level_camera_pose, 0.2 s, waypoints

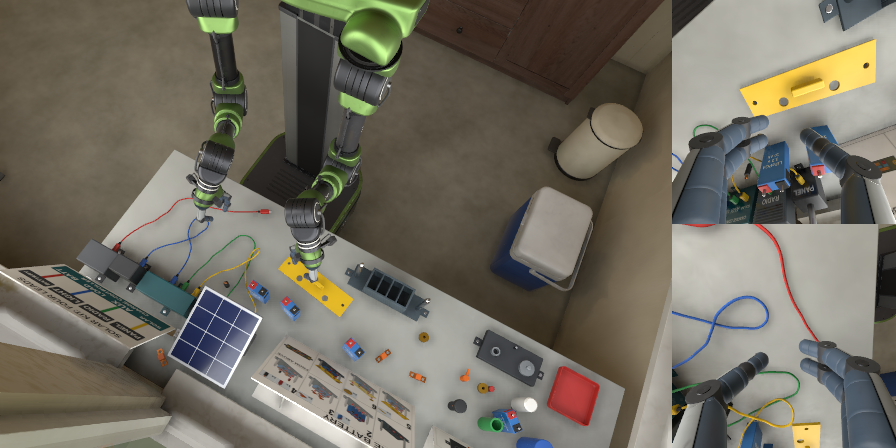R -260 1339 537, 5 100 -5, 62 1 79, 33, tips 0 -26 145, 12 25 146, -12 25 146. L 6 1292 358, -13 99 -7, 46 0 -89, 34, tips 0 26 146, 12 -25 147, -12 -25 147. Base. Camera 2175, 7 93 35, 100 -8 0
R435835384505600495562501579033t500500500i500500500m500500500 L502823340487599493546500411034t500500500i500500500m500500500 B500500500

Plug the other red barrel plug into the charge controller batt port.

R465839392507600499510500600033t500501500 L502823339487599493546500411033 B501500500
